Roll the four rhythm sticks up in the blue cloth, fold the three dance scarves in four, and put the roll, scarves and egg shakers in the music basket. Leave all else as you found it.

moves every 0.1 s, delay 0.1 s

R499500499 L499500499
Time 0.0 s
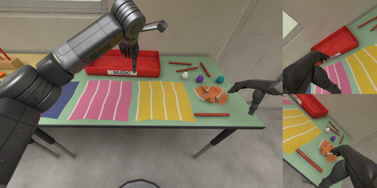C547 R608595329500600500485500599096t515488623i521606624m504606625r487607622l472604602e613497246 L493573365500600500515500401096t515512623i521394624m504394625r487393622l472396602e435554300 E491540

R497502500t500503501i500499500m500499500r500498500l500499501
R495504500500501500500t500508502i500496501m500498500r500495500l500497502
R492506501500502500500t500504501m500495500
R489508502500502500500t500511502i500491502m500495500r500494500l500496502
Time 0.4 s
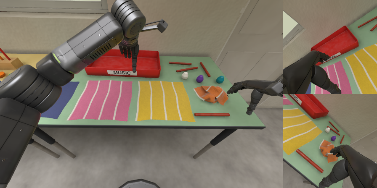C547 R606597329499600499486500599094t515494625i521602625m504604625r488602622l472602604e612497248 L493573365500600500515500401096t515512623i521394624m504394625r487393622l472396602e435554300 E491540

R488510503500502500500t500501500i500496500m500498500r500498500l500499501
R488512502500503500500t500501500i500499500m500499500r500496500l500497502
R488512502501503500500t500510501i500496501m500496500r500496500l500496502
R489512502501503499500t500500499i500498500m500497500r500498500l500498501
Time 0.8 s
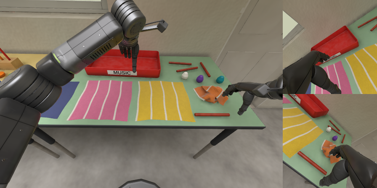C547 R603600331499600499489501599089t515496625i521599625m504601625r488599622l472599605e610496253 L493573365500600500515500401096t515512623i521394624m504394625r487393622l472396602e435554300 E491540

R489513501500503500500t500502499i500496500m500495500r500495500l501497501
R490513501500503500500t500499499m500494500r500495500l501497501e495502517
R492513501500503500500t500503499i500498499m500490500e498504514
R493514501500503499500t500505500i500496500m500495500r500495500l500494502e499505514
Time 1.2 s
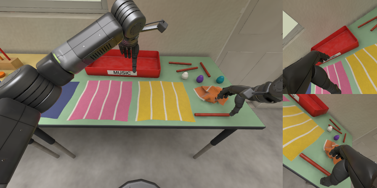C547 R599606332500600500494500600079t515500625i521594626m504595625r488593622l473595607e606495260 L493573365500600500515500401096t515512623i521394624m504394625r487393622l472396602e435554300 E491540

R493515501500503500500i500491500m500495500r500495500l500492502e500507513
R494515501501503500500t500506500i500495500m500495500r500495500e501507513
R495514500501503500500i500491500r500495500l500493501e503508511
R496514500t500505500i500496500m500495500r500495500e505509510
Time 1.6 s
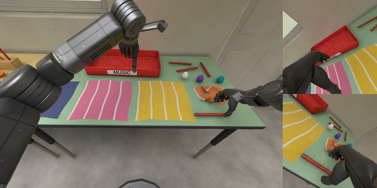C547 R596612332500600500498500600064t515507624i521586626m504586625r488587622l473586609e606499267 L493573365500600500515500401096t515512623i521394624m504394625r487393622l472396602e435554300 E491540

R496516499t500505500i500496500m500495500r500495500l500494500e507511509
R497516500t500505500i500495500m500495500r500495500l500495500e507512509
R498515500t500505500m500495500r500495500l500496500e506512509
R498514500t500505500i500495500m500495500r500495500l500496500e506511508
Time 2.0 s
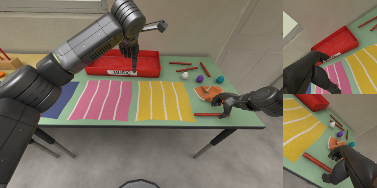C547 R595618332500600500499500600052t515513624i521579626m504581625r488580622l473579609e609503271 L493573365500600500515500401096t515512623i521394624m504394625r487393622l472396602e435554300 E491540

R498512499t500504500i500495500m500495500r500495500l500496500e506510506
R499510499t500504500i500495500m500495500r500495500e505509505
R499506500t500504500i500496500m500496500e503506503
R499503500t500504500m500497500e501503502
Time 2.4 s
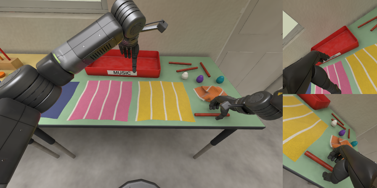C547 R595622332500600500499500600043t515517624i521574626m504575625r488575622l472576609e611506273 L493573365500600500515500401096t515512623i521394624m504394625r487393622l472396602e435554300 E491540

Rt500508499i500494499m500498499e500501500
Rt501515497i500491498m500496499
Rt500501500i500499500m500499500
Rt500496501i500504501m500501501
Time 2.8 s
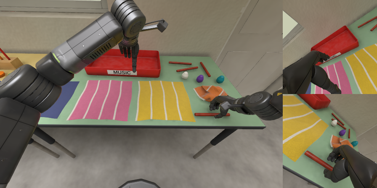C547 R595622332500600500499500600026t516528623i521567624m504572624r488574622l472576609e611507273 L493572365500600500515500401096t515512623i521394624m504394625r487393622l472396602e435554300 E491540

Ri500506501
hold
R499500498
hold
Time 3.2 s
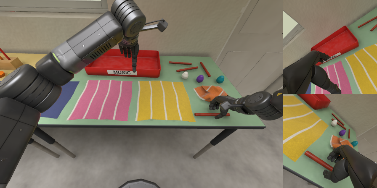C547 R595622332500600500499500600037t515521624i521573625m504573626r488574622l472576609e611506273 L493572365500600500515500401096t515512623i521394624m504394625r487393622l472396602e435554300 E491540

hold
hold
R499501500
R499503500
R500505499
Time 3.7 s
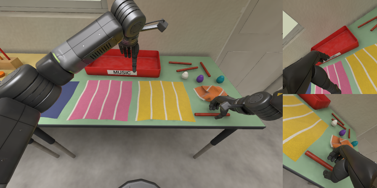C547 R595622332500600500499500600037t515521624i521573625m504573626r488574622l472576609e611507273 L493572365500600500515500401096t515512623i521394624m504394625r487393622l472396602e435554300 E491540

R500505499
R499504499
R499504500
R499505500
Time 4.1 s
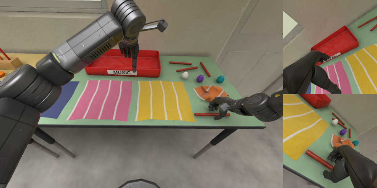C547 R595624332500600500499500600037t515521624i521573625m504573626r488574622l472576609e612508274 L493572365500600500515500401096t515512623i521394624m504394625r487393622l472396602e435554300 E491540

R500505500
R500505499
R499504499
R499504499
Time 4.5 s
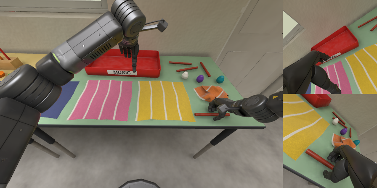C547 R595626332500600500499500600037t515521624i521573625m504573626r488574622l472576609e613510274 L493572365500600500515500401096t515512623i521394624m504394625r487393622l472396602e435554300 E491540

R499504500
R499505500
R499505499
R500500498
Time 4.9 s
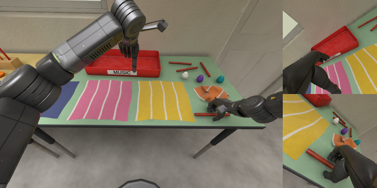C547 R595627333500600500499500600038t515520624i521573625m504573626r488574622l472576609e613511275 L493572365500600500515500401096t515512623i521394624m504394625r487393622l472396602e435554300 E491540

hold
hold
hold
hold
hold
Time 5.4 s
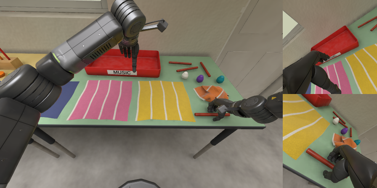C547 R595627332500600500499500600037t515521624i521573625m504573626r488574622l472576609e613511275 L493572365500600500515500401096t515512623i521394624m504394625r487393622l472396602e435554300 E491540

Rt500502500m500499500r500496500l500497500
Rt500509498i500496499m500497499
Rt501516497i500492499m500495499
Rt501520495i500490498m500494498
Ri500492498
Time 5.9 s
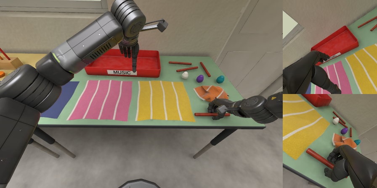C547 R595627332500600500499500600022t516532622i521568624m504570625r488570622l472573609e613511275 L493572365500600500515500401096t515512623i521394624m504394625r487393622l472396602e435554300 E491540

Rt499489503i500504501m500501501
Rt499484504i500505502
Rt499482503m500503501
Rt500500501i500499501m500498501r500497500l500497500
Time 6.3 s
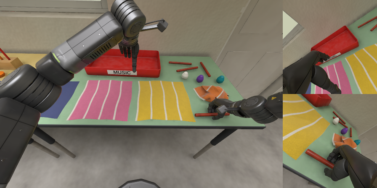C547 R595627332500600500499500600028t515526624i521570626m504569625r488570622l472573609e613511275 L493572365500600500515500401096t515512623i521394624m504394625r487393622l472396602e435554300 E491540

Rt500506500i500493500m500495500r500495500l500495500
Ri500492499r500495500l500495500
Rt500507499i500492499m500494499r500495500l500495500
Rt500506500i500493500m500495500r500495500l500495500
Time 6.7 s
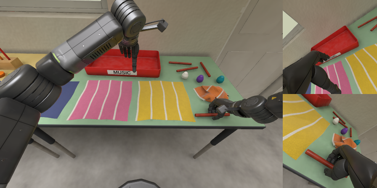C547 R595627332500600500499500600021t515528625i521564626m504565625r488565622l472568609e613511275 L493572365500600500515500401096t515512623i521394624m504394625r487393622l472396602e435554300 E491540

Ri500495500m500495500r500495500l500495500
Rt500499500i500500499m500495500r500495500l500495500
Rt500503499i500497499m500499500r500499500l500493500
Rt501512496i500493498m500499499r500498499l500494500
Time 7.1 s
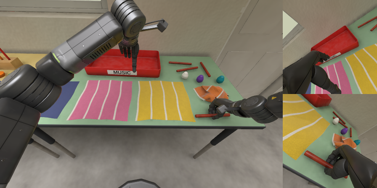C547 R595627332500600500499500600016t515529625i521560625m504560626r488561622l472562609e613511275 L493572365500600500515500401096t515512623i521394624m504394625r487393622l472396602e435554300 E491540

Rt502520493i499490497m500498498r500498499
Rt502523492i499488496m500496498
Rm500495498
Rt502520493
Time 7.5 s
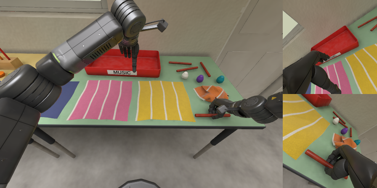C547 R595627332500600500499500600013t515532624i521560626m504561625r487561622l472557609e613511275 L493572365500600500515500401096t515512623i521394624m504394625r487393622l472396602e435554300 E491540

Rr500497499
Ri500487495
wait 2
R499496499 L498501501t500499500r500502500l500501501
R499491499 L497502502500501500500t500493502i500504501m500502500r500504500l500503502
R499486500 L496503504500502500500t500498501i500502501r500502500l500501501
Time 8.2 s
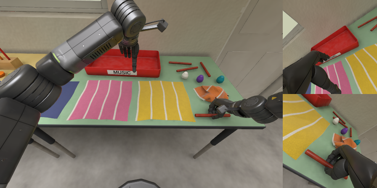C547 R595627332500600500499500600013t515532624i522559625m504560625r487561622l472557609e613511275 L493572365500600500515500401096t515512623i521394624m504394625r487394622l472396602e435554300 E491540

R499484500 L496505506500503500500t500491502i500503501m500502500r500505500l500504502
R499483499 L495506508501503500500t500481502i500507502m500505500r500504500
R498482500 L494506509501503500500t500496500i500506500r500505500l500503501
R496481501t500520493 L494507510501503500500m500505500r500505500l500502501
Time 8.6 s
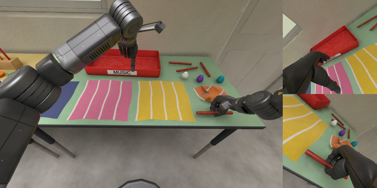C547 R595620332500600500499500600013t515532624i522559625m504560625r487561622l472557609e610504271 L491574368500600500511500401083t515497627i521401626m504398625r488400622l472403606e434555300 E491540

R495481501 L494508512502504499500t500506498i500503499m500505500r500505500l500503501
R492482503 L494509513503505500500t500500499i500503500m500505500r500505500
R488482504 L493509514503505500500t500496500i500505500m500507500r500505500l500504502
R484482507e482486500 L493510515502504500500t500496500i500505500r500505500l499502501
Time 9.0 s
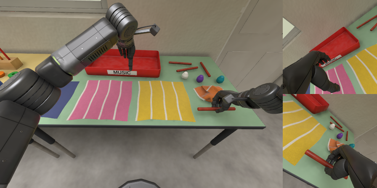C547 R593613333500600500499500600013t515532624i522559625m504560625r487561622l472557609e606499269 L489577373500600502506502400082t515501625i521405625m504403625r488405622l473408608e433557300 E491540

R482482508e482487501 L493511516502504499500t500494500i500506500m500507500r500505500l499504501
R480482510500501500500e486490500 L493512517503505499500t500496500m500505500r500505500
R478482511e492493499 L492512518503505500500t500495500i500506500m500507500r500505500l500504500
R475483512e497497499 L492513520503505500500t500491500r500505500l500504500
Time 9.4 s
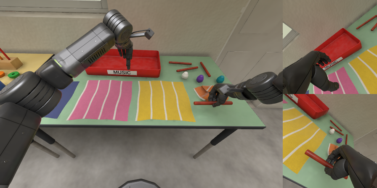C547 R586606337500600500499500600013t515532624i522559625m504560625r487561622l472557609e599494269 L487581380501600505500505400069t515496625i521412626m504411625r488411622l472413610e433559300 E491540

R473483513e498499500 L493513521503504500500t500494500i500506500m500507500r500505500
R472484512e498500502 L493514520503504500500t500491500i500505500r500505500l500504500
R473486512e498501504 L493513519503504500500t500497500i500505500m500505500r500505500l500504500
R477488510e498502505 L493510516502503500500t500497500i500505500m500505500r500505500
